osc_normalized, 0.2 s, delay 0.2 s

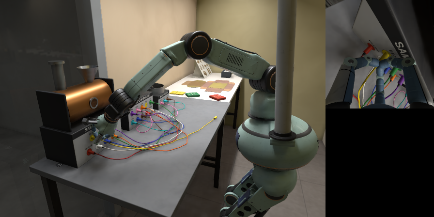R 621 401 98, 63 -5 -78, 30 -90 30, 1, tips 0 -9 133, 5 3 130, -9 6 134. Base. Camera 3 1033 534, 40 -85 -34, -91 -42 -1

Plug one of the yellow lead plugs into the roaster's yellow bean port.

[0.000, 0.000, 0.000, 0.000, 0.000, 0.000, 1.00, 0.000, -0.007, 0.007, 0.010, 0.004, 0.009, -0.015, 0.008, 0.015, -0.002, 0.000, 0.001]
